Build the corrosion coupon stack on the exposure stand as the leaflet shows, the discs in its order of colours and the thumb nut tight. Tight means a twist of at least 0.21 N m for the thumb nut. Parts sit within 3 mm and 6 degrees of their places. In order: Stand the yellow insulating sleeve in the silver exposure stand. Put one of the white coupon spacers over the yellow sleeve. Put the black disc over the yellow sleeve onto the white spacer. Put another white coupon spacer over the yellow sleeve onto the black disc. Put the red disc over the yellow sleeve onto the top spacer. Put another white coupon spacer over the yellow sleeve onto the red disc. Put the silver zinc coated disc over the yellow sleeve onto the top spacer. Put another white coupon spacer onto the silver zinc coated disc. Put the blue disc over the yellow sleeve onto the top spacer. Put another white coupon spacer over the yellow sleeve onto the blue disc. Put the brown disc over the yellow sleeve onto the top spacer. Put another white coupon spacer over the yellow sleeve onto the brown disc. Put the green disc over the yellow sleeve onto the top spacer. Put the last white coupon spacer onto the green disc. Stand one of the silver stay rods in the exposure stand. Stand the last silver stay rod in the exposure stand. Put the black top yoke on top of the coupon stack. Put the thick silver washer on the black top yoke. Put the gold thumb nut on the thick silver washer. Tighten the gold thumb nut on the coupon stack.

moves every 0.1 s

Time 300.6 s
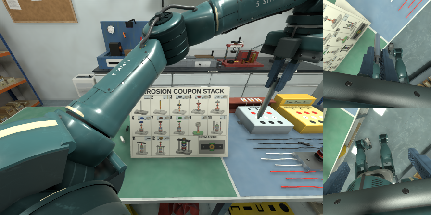C533 R574515266500600500573500431110e606494207 L577538332503600502548500412013e505509329 E544534

L507526498
L502520499
L500510500500500500500
L500503500
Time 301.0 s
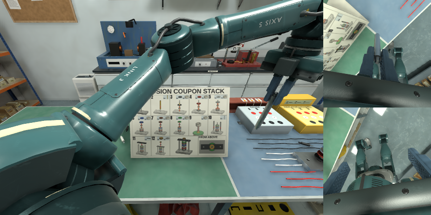C533 R574515266500600500573499431110e606494206 L580547331500600500549500413013e507513329 E544534

hold
hold
hold
B502498500
B506494500
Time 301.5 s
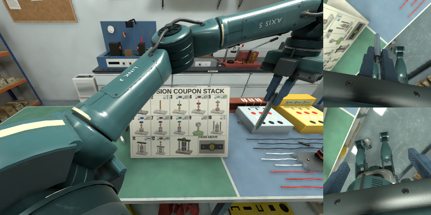C533 R574515266500600500573499431110e607494206 L580547331500600500549500413013e508513329 E544534

B511489500
B515485500
B518481500
B522478499
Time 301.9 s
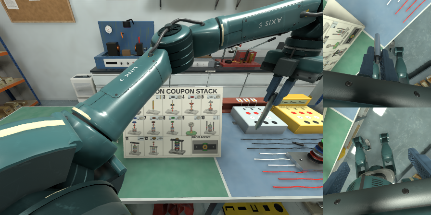C533 R574515266500600500573499431110e606494206 L580547331500600500549500413013e507513329 E544534

B525474499
B528471500
B531469500
B533467500
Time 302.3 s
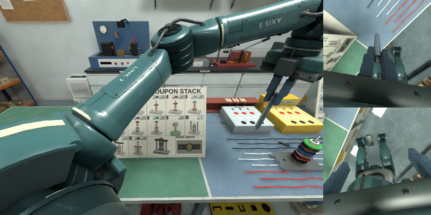C533 R574515266500600500573500431110e606494207 L580547331500600500549500413013e507513329 E544534

B534465499
B535464499
B536464499
B537463500
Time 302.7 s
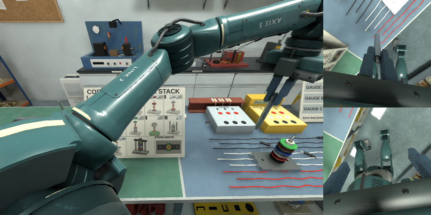C533 R574515266500600500573500431110e606494207 L580547331500600500549500413013e507513329 E544534

B536463500
B535464500
B534465499
B533467499
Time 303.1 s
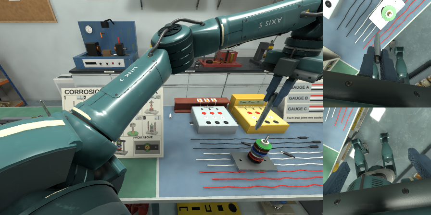C533 R574515266500600500573500431110e606494207 L580547331500600500549500413013e507513329 E544534

B530470500
B527472500
B524475500
B521479499
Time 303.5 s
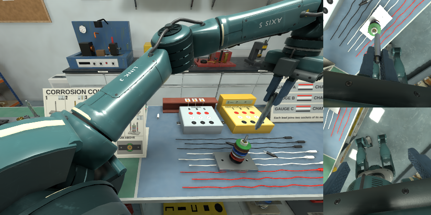C533 R574515266500600500573500431110e606494206 L580547331500600500549500413013e507513329 E544534

B518482499
B514486500
B510490500
B505495500
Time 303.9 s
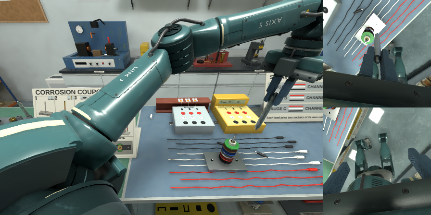C533 R574515266500600500573500431110e606494206 L579547331500600500549500413013e507513329 E544534

hold
hold
hold
hold
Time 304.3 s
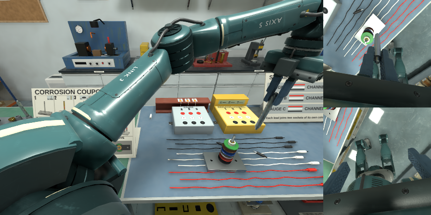C533 R574515266500600500573500431110e607494206 L580547331500600500549500413013e507513329 E544534

L500507503
L499516506500499500500
L499524505
L500528502
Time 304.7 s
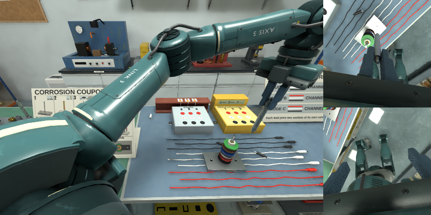C533 R574515266500600500573500431110e606494206 L579553333500600500550500414013e506516332 E544534

L500531500
L500531500
L500531500
L500531499
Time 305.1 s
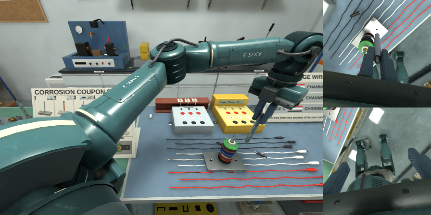C533 R574515266500600500573500431110e606494206 L580567333500600500550500414013e505522335 E544534

L499531499
L499530500
L500531500
L500530500
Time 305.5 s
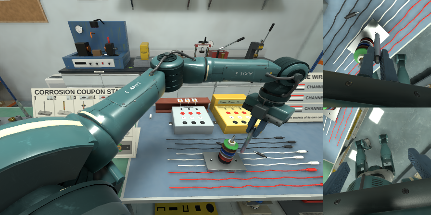C533 R574515266500600500573500431110e606494206 L580582333500600500550500414013e505529337 E544534

L500525500
L500519500
L500510500
L500502500
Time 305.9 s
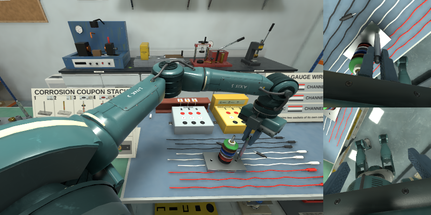C533 R574515266500600500573500431110e606494206 L580590333500600500550500414013e505534337 E544534

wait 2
L499500499
L497501498
L496501498
L496501498
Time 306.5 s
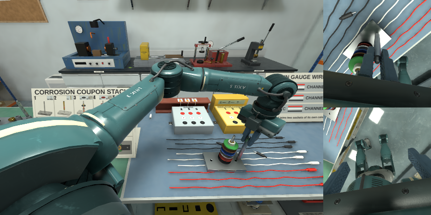C533 R574515266500600500573500431110e606494206 L579591332500600500550500414013e504534338 E544534

L496502499
L497503499
L499504499
L500504499
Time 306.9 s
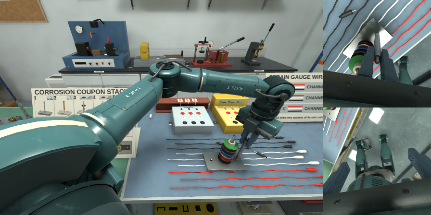C533 R574515266500600500573500431110e606494206 L577592332500600500550500414013e503534339 E544534

L500504500
L500504500
L500504500
L500504500
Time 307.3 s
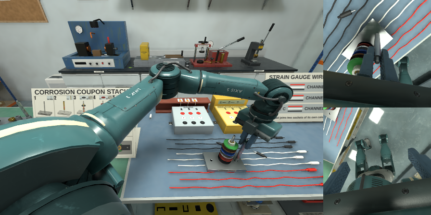C533 R574515266500600500573500431110e606494206 L577594332500600500550500414013e503535339 E544534

L500504500
hold
L500500500
hold
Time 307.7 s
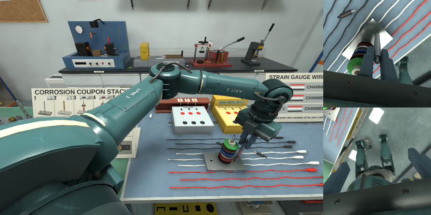C533 R574515266500600500573500431110e606494206 L577594332500600500550500414013e503535339 E544534

hold
hold
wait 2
L499500500500500500515
L499500500500500500512
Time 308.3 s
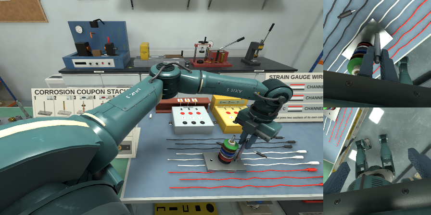C533 R574515266500600500573500431110e606494206 L577594332500600500550500414018e503535339 E544534

L500500500
hold
hold
hold
L500491500
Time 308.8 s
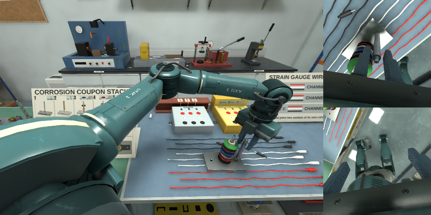C533 R574515266500600500573500431110e606494206 L577594332500600500550500414025e503535339 E544534

L500481500
L497470503
L492464507500499500503
L483463515500498500500
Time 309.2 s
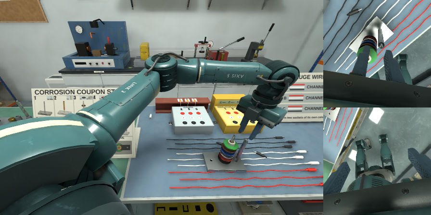C533 R574515266500600500573500431110e606494206 L575580334500600501551500414028e501529339 E544534

L473467522500498500500
L465478528500501499500
L460490532500504499500
L458497534500506499500
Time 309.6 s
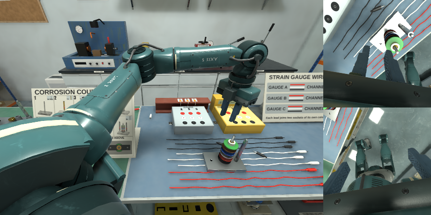C533 R574515266500600500573500431110e606494206 L558572347502600501549500413028e485526345 E544534

L458499534501507499500
L457499534501507499500
L457499533500507499500
L458500533500507499500
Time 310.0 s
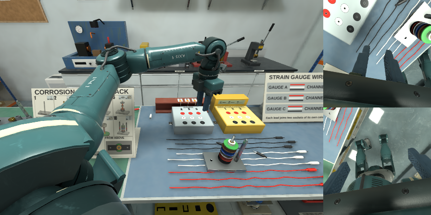C533 R574515266500600500573500431110e606494206 L539571362504600502539500408028e466528348 E544534

L458501534501507498500
L458500534501507498500e464504498
L457500533500506499500e467502496
L457500533500506499500
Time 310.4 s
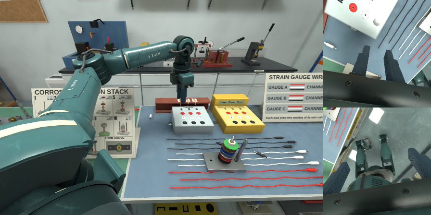C533 R574515266500600500573500431110e606494206 L520571377507600502529500404028e450530347 E544534

L458500533500507498500
L457500533500507498500
L456499532501505498500
L455499529501503498500
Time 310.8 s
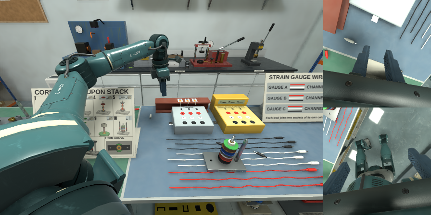C533 R574515266500600500573500431110e606494206 L501571391511599502521500402028e438533345 E544534

L453500526500502498500
L451500523500499498500
L450500519501497497500
L449500516501495497500
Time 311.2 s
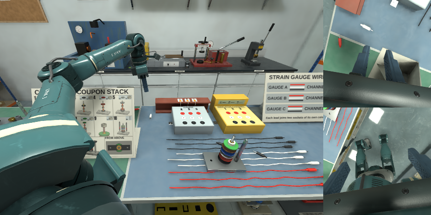C533 R574515266500600500573500431110e606494206 L478571400515599503523499403028e428535341 E544534

L448500513501493497500
L447499509501490497500
L447499506502488497500
L447499504502488497500
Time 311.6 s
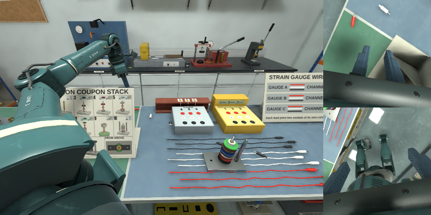C533 R574515266500600500573500431110e606494206 L455571404520598508537500407028e417538334 E544534

L446499503502487497500
L446500502501487498500
L446500501500489499500
L445499499499492502500
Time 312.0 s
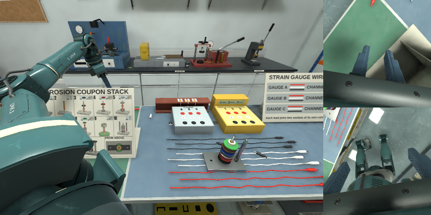C533 R574515266500600500573500431110e606494206 L430571405520597512553499415028e409540327 E544534

L445499496497496506500
L444498492494500510500
L444498489493503512500
L446499489493505511500
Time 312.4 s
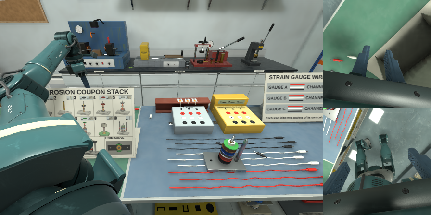C533 R574515266500600500573500431110e606494206 L405571400507600504553500415028e409540327 E544534

L451501490495504509500
L463502493497502506500
L476502496
L489502499
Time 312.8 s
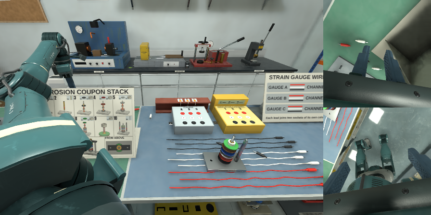C533 R574515266500600500573500431110e606494206 L391572397501600500550500414028e410539329 E544534

L497501500
hold
hold
B499501500
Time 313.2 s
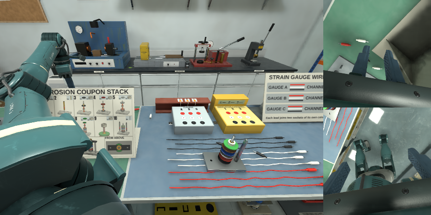C533 R574515266500600500573500431110e606494206 L390572397500600500550500414028e410539328 E544534

B496505500
B491510500
B485515500
B481519501
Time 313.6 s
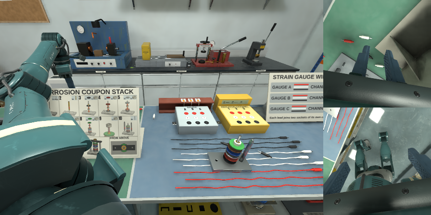C533 R574515266500600500573500431110e608494206 L390572397500600500550500414028e412539328 E544534

B477523501
B474527500
B470530500
B468532501
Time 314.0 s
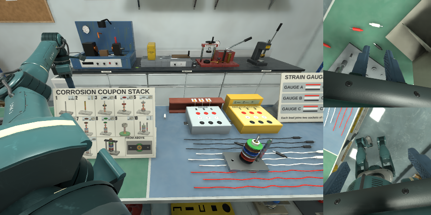C533 R574515266500600500573500431110e609494206 L390572397500600500550500414028e413539329 E544534

B466534501
B465536501
B465536501
B465536501
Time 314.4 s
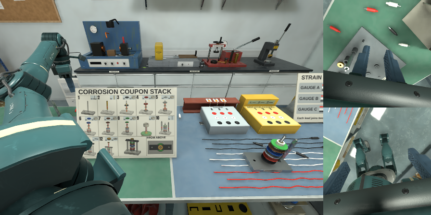C533 R574515266500600500573499431110e609494206 L390572397500600500550500414028e413539329 E544534

B466535500
B468533500
B470531501
B472528501
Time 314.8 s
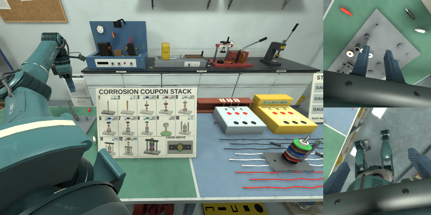C533 R574515266500600500573499431110e609494206 L390572397500600500550500414028e413539329 E544534

B476525500
B480521500
B484516500
B488512501
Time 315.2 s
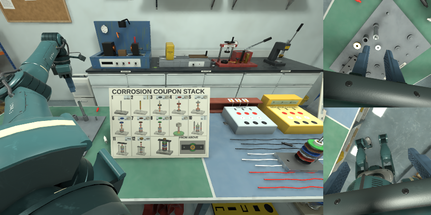C533 R574515266500600500573499431110e608494206 L390572397500600500550500414028e412539328 E544534

B493507501
hold
hold
hold
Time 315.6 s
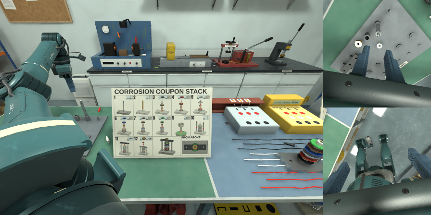C533 R574515266500600500573500431110e606494206 L390572397500600500550500414028e410539328 E544534

hold
hold
hold
hold
L503508502500501500500
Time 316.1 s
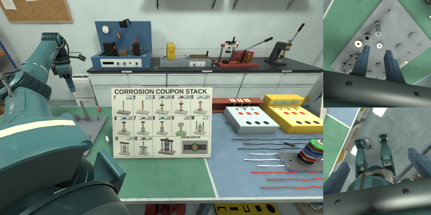C533 R574515266500600500573500431110e606494206 L390572397500600500550500414028e410539328 E544534

L505517503
L504520502500501500500
L502519501
L500512500
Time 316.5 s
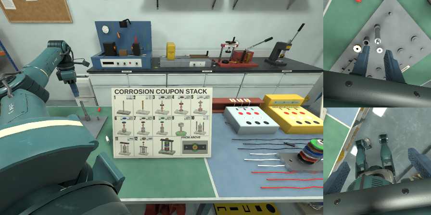C533 R574515266500600500573500431110e606494206 L392580398500600500549500413028e409540327 E544534

hold
hold
hold
hold
L502508502
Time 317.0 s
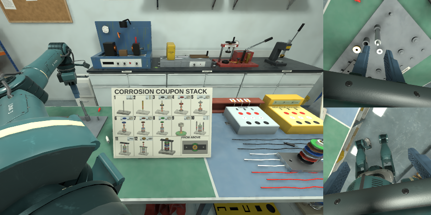C533 R574515266500600500573500431110e606494206 L392581398500600500549500413028e408540327 E544534

L504517503
L503522502
L501523500
L500521499
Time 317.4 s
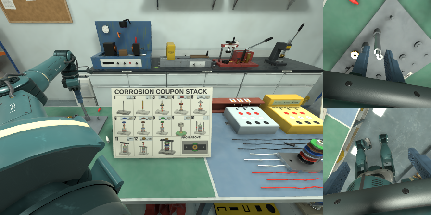C533 R574515266500600500573500431110e606494206 L393589399500600500549500413028e408541326 E544534

L500518500
L500510500
L500503500
hold
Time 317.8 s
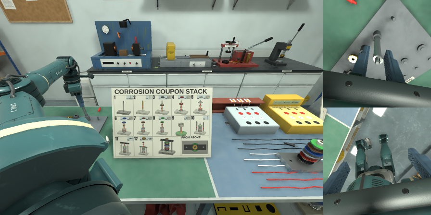C533 R574515266500600500573500431110e606494206 L393594399500600500549500413028e407541325 E544534

L500500500500500500479
hold
hold
hold
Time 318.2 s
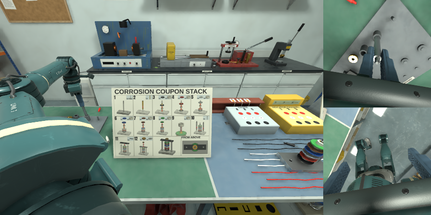C533 R574515266500600500573500431110e606494206 L393594399500600500549500413013e407541325 E544534

hold
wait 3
L500491500
L500481500
L501473501
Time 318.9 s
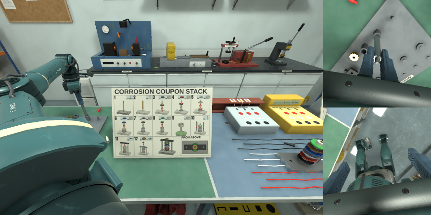C533 R574515266500600500573499431110e606494206 L393590399500600500549500413013e407541325 E544534

L501468500
L503465495501502498500
L506464489502505496500
L513466478503508493500
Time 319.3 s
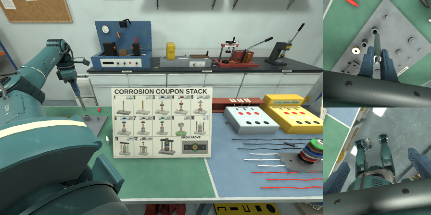C533 R574515266500600500573499431110e606494206 L395575397503600502546500411013e407540325 E544534

L520471468503512491500e477508472
L524480460503514491500e475510465
L528489456502514492500e474505460
L530495453501514492500e476498458
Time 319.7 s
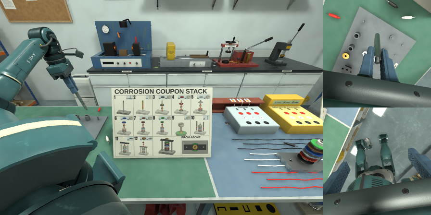C533 R574515266500600500573499431110e606494206 L405566381515599506528501404013e396543309 E544534

L530496453500514492500e479492457
Re500499500 L531496454500513492500e484486458
L533496455500512492500e488481460
L537496458499511493500e492483466
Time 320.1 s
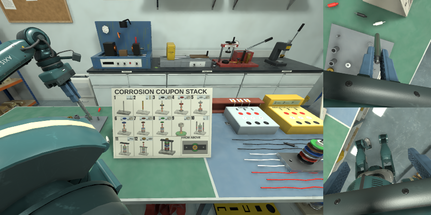C533 R574515266500600499573499431110e606494206 L419564360526596503508501400013e388538290 E544534

L541496462499509494500e496489477
L544497468499506495500
L547498473500504496500
L550498480
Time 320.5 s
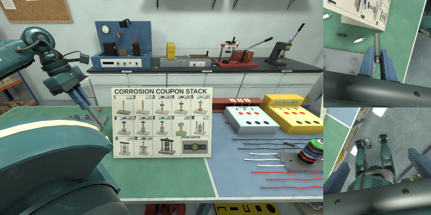C533 R574515266500600500573499431110e606493206 L438563346532595500498501400013e387535283 E544534

L553499485499499499500
L554500490499497500500e506499528
L554500494500496501500
L554500496500495501500
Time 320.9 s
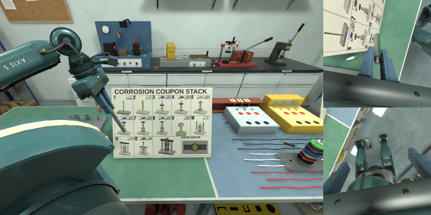C533 R574515266500600500573499431110e606493206 L461563341531595501501501400013e390534295 E544534

L554501497500495501500
L554500497500495501500
L553500497500494502500
L553500497500494502500
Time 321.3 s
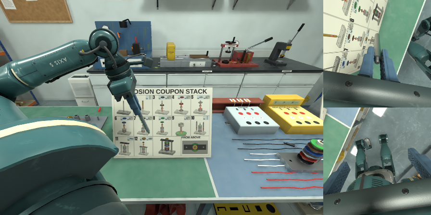C533 R574515266500600500573499431110e606494206 L485563340528596503509500400013e402535318 E544534

L553500497500495501500
L553500497500495501500e558517549
L553500496500495501500e562511540
L554500496500495502500e563509533
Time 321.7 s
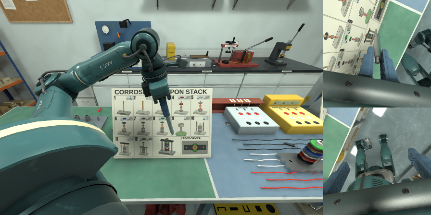C533 R574516266500600500573499431110e606494206 L508563339525597504517500401013e427543340 E544534

L553500496500494502500e563506525
L553500496499495501500e557498517
L553500496499495501500e554489511
Re501499499 L552500496500495502500e551483506
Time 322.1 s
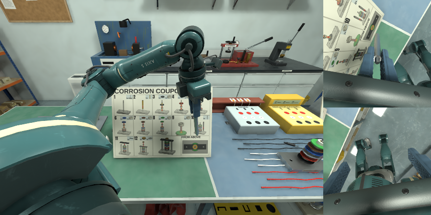C533 R574515266500600500573499431110e606493206 L532563337521598505525499403013e454542349 E544534

L552500496500495502500e552483501
L553500496500495501500
L553499496500495501500
L552500496499495501500
